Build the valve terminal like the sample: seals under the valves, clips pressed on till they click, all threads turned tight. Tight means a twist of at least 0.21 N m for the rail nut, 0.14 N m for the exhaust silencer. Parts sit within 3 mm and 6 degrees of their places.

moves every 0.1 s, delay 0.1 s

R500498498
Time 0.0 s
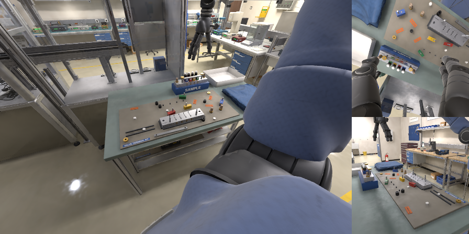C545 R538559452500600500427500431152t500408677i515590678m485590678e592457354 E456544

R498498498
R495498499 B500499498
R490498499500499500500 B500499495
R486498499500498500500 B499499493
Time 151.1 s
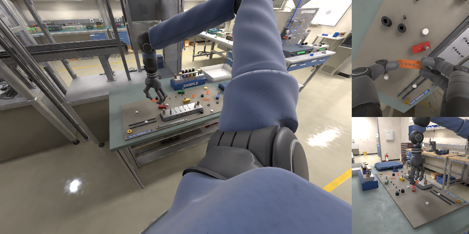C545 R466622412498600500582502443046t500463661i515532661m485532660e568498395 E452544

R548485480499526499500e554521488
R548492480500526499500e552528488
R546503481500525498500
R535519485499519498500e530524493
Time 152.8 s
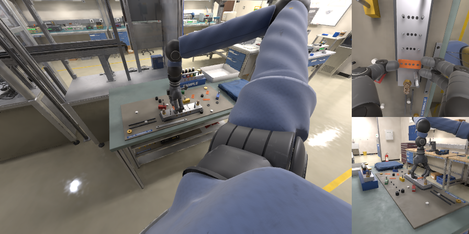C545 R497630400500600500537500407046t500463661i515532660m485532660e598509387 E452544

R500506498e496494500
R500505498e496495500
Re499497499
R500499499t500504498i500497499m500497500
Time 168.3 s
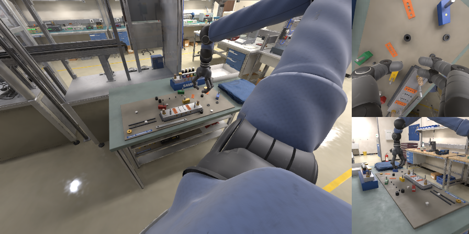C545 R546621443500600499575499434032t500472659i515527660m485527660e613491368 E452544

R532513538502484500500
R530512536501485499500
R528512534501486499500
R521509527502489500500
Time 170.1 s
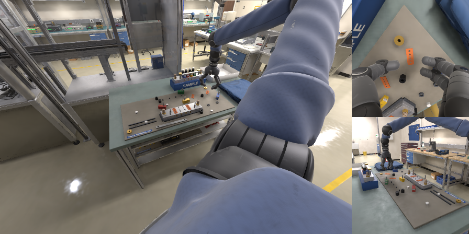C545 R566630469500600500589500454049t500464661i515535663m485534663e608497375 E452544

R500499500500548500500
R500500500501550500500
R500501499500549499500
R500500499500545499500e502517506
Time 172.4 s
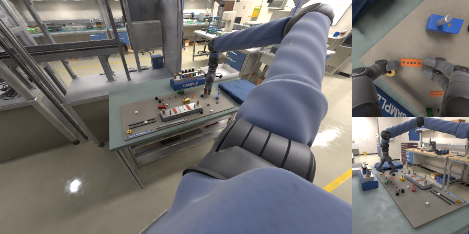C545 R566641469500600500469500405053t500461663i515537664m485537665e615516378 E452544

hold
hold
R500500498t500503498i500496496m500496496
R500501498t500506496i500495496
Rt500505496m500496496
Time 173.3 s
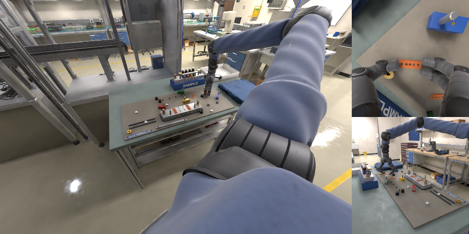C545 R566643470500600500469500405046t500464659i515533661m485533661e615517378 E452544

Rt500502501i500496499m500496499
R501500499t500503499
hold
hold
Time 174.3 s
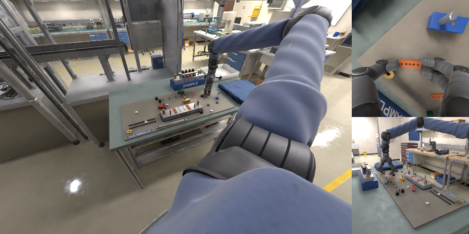C545 R566642470500600500469500405046t500464661i515533661m485533661e615517378 E452544

R494474491500498500500
R482472480500494500500
R471476468500491500500
R464481461500489500500
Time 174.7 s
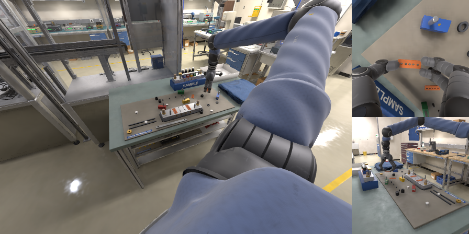C545 R563634466500600500472500404046t500463661i515532661m485532661e616511376 E452544

R462486458499488500500
R461488457499487500500
R461488457499487500500
R461488457499487501500
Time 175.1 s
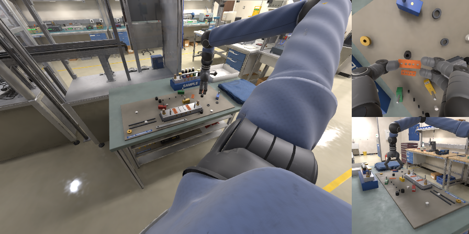C545 R547627449501600501489501401046t500463661i515532661m485532661e617505372 E452544

R461488457498487501500
R460488457498487501500
R460488457499487501500
R460488457499487501500
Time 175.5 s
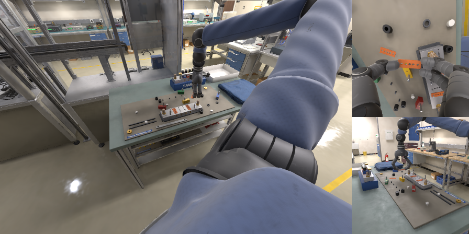C545 R531623432500600501508501400046t500463661i515532661m485532661e615501372 E452544

R460488457499488500500e485491507
R460492457499488500500e483489508
R461498458499488501500
R469514466499490501500
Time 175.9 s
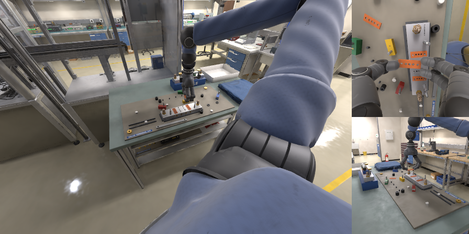C545 R515619414501600501526501404046t500463661i515532661m485532661e608496374 E452544

R479528476499493501500
R489529487499496501500t500504498i500497499m500498500
R496520495
R499509498
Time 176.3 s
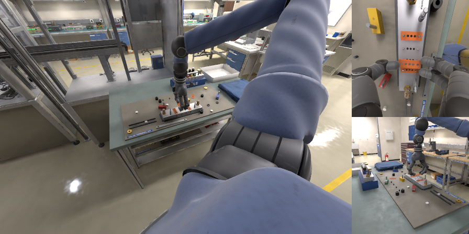C545 R505628404501600501537500407046t500463661i515532661m485532661e601497380 E452544

hold
R500498498500500501500
R500498499
hold
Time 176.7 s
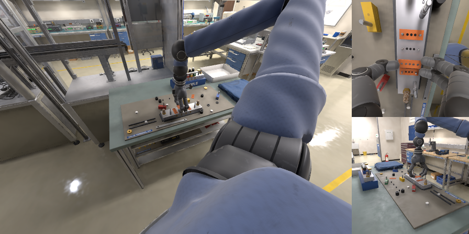C545 R505630403500600500537500407046t500464661i515532661m485532661e601499381 E452544

hold
hold
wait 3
R499502499
R499504498
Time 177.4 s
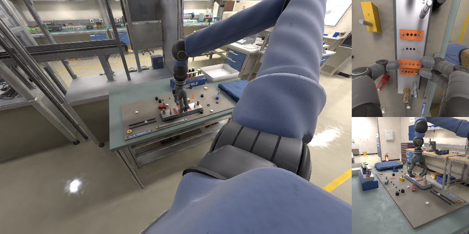C545 R505630403500600500537500407046t500464661i515532661m485532661e601499381 E452544

R500505498
R500504499
R500502499
hold
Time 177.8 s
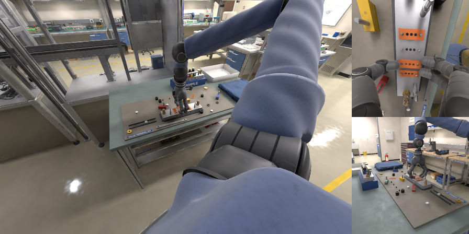C545 R505633403500600500537500407046t500464661i515532661m485532661e600500382 E452544

hold
R500500498
R500501499
R500502499
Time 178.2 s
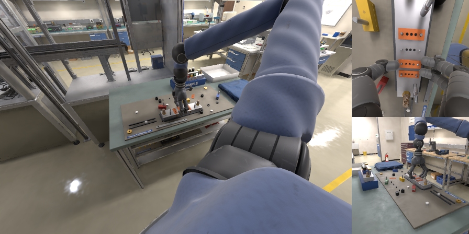C545 R505634403500600500537500407046t500464661i515532661m485532661e600500382 E452544

R500502499
hold
hold
hold
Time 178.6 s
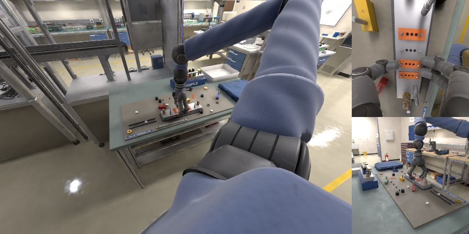C545 R505635403500600500537500407046t500464661i515533661m485533661e600501383 E452544

Rt500502500i500498500m500499500
Rt500500501i500499500m500499500
Rt500498503i500502500m500502500
Rt500497504i500503500m500503500
Rt500496505i500505502m500505502
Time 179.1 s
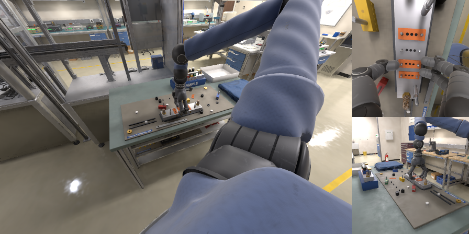C545 R505635403500600500537500407047t500464662i515533661m485533661e600501383 E452544

Rt500496505
Rt500495505
Rt500493504
Rt500493502
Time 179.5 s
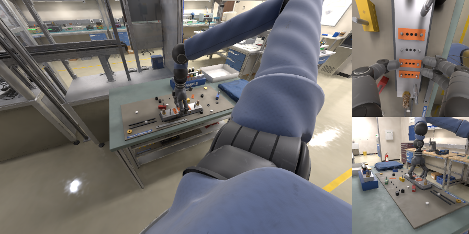C545 R505634404500600501537501407051t500464664i515537663m485537663e600501383 E452544

Rt500493501
Rt500495499
Rt500496498
Rt500496499
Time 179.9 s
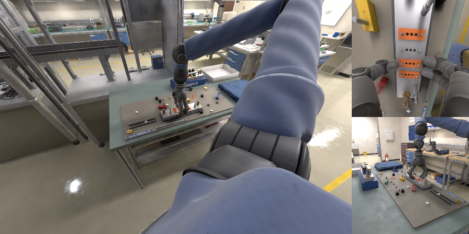C545 R505634404499600501537501407052t500462662i515537663m485537663e601501383 E452544

hold
hold
R500494498t500498501i500499500m500499500
R500486499t500499501
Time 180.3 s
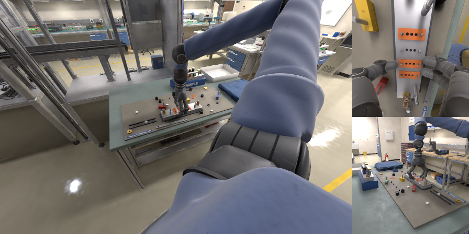C545 R505634403500600500537500407055t500460661i515537663m485537663e600501383 E452544

R502473504500502500500t500502501i500501502m500501502
R506464510500504500500i500501502
R514469523500508500500t500502501
R521482536500511500500
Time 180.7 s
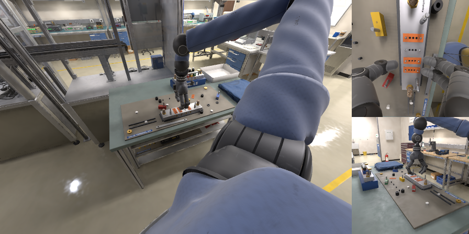C545 R507623407499600500533501406055t500461663i515538665m485538665e603497379 E452544

R525497543500514499500m500499500
R526507545500515499500
R526511545500515499500
R527511544501515499500
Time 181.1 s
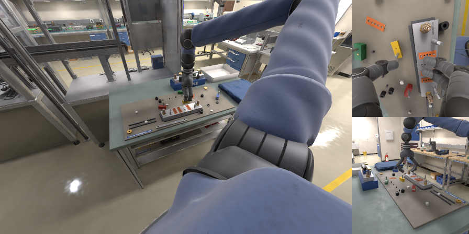C545 R517623425499600499514499401054t500461663i515538665m485538665e607499377 E452544

R527511544502515499500
R526511544502514499500
R525510541501513499500
R522509536501512499500
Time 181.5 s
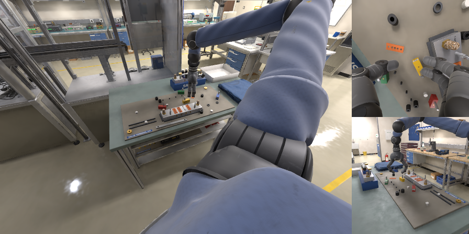C545 R528628444500600499493499400054t500461663i515538665m485538665e608504379 E452544

R516506526502509499500
R510503515502506500500
R505500506
hold
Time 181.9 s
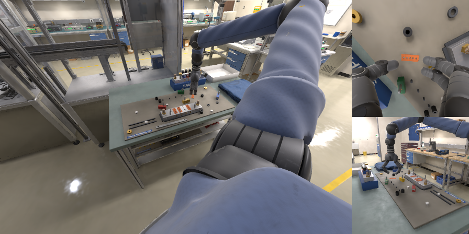C545 R534631454499600499481499402054t500461663i515538665m485538665e606507381 E452544

hold
R499499499
hold
hold
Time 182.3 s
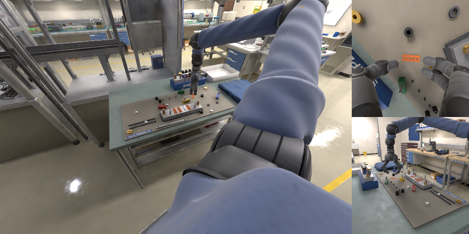C545 R534631455500600500481500402054t500461663i515538665m485538665e607508381 E452544

hold
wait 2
R501505498
R501513498500501500500
R502519498
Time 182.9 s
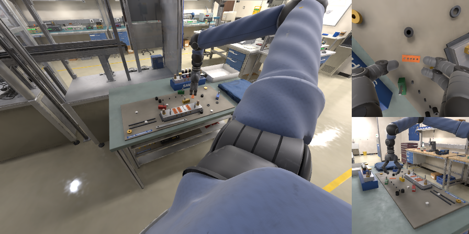C545 R534633455500600500481500402054t500461663i515538665m485538665e607508381 E452544

R502520499500501500500
R502516498
R501510498
R500503498
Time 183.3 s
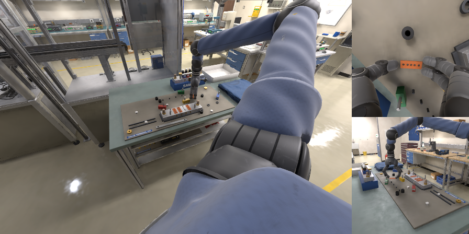C545 R535641455500600500479500402054t500461663i515538665m485538665e606512383 E452544

hold
hold
R500501499t500505495i500495495m500495495
hold
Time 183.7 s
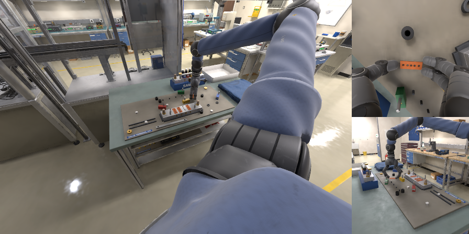C545 R535641455500600500479500402054t500461663i515538665m485537665e606513383 E452544

Ri500495496
Rt500501499m500498499
Rt500497504
Rt500499504i500498499m500497499
